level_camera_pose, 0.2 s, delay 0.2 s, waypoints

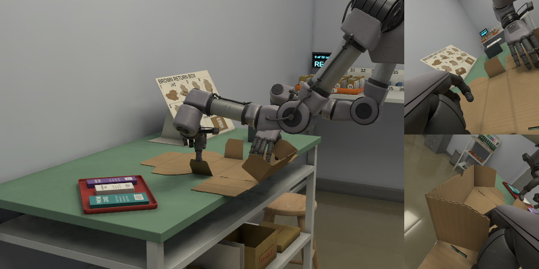R 244 514 2005, -3 100 -2, -49 -3 -87, 96, tips 15 -13 122, 26 106 124, 5 107 125, -16 106 122, -40 102 103. L -3 452 1846, 9 93 36, -6 36 -93, 36, tips 16 -12 114, 24 -82 116, 5 -44 74, -11 -40 66, -27 -38 59. Base. Camera 1379, 0 21 98, 100 0 0
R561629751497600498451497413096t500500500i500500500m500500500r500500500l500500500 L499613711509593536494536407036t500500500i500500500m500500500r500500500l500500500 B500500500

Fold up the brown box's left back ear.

R563633751500600500450500413089t500505501i500501500m500485503l500500501 L504613719510593537493537408036t500499501
